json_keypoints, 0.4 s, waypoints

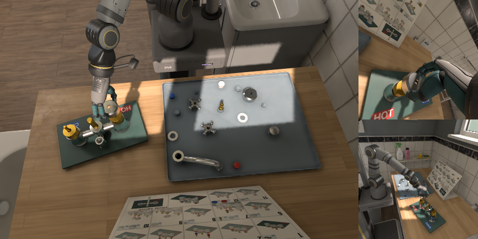R 410 -224 994, 0 0 -100, 89 -45 0, 44, tips 13 12 104, 20 69 105, 5 68 105. Base. Camera 747 -16 1600, -42 0 -91, 7 100 -3
{"arm": {"points": [410.2, -223.4, 1114.3, 381.5, -209.0, 994.3, 439.0, -238.3, 994.4], "thumb": [13.2, 11.5, 104.3], "index": [19.8, 68.8, 105.4], "middle": [5.0, 68.3, 105.1]}, "base": [0.0, 0.0, 0.000]}

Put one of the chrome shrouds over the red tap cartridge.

{"arm": {"points": [411.0, -223.7, 1103.8, 388.3, -212.4, 983.9, 432.5, -234.7, 983.6], "thumb": [13.9, 32.5, 100.4], "index": [19.2, 57.3, 104.2], "middle": [5.1, 58.2, 103.1]}, "base": [-0.3, 0.0, 0.000]}
